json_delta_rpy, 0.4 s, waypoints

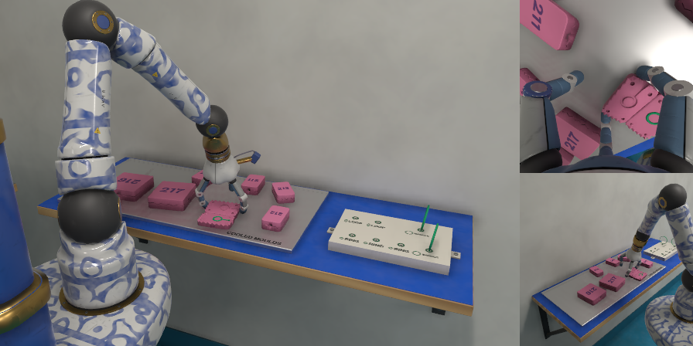R 467 -73 26, 33 4 -94, -93 -12 -33, 88, tips 0 -45 146, 49 27 146, -48 26 147. Base. Camera -530 -577 584, 85 35 -40, 38 -92 0

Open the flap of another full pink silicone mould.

{"arm": {"position": {"x": -0.1, "y": 0.2, "z": 28.9}, "grip": 0.77, "thumb": {"thumb_x": 0.0, "thumb_y": -17.2, "thumb_z": 0.1}, "index": {"index_x": 4.4, "index_y": 4.1, "index_z": 0.0}, "middle": {"middle_x": -6.4, "middle_y": 5.1, "middle_z": 0.0}}, "base": {"forward": -0.1, "left": -0.1, "turn_left": 0.0}}
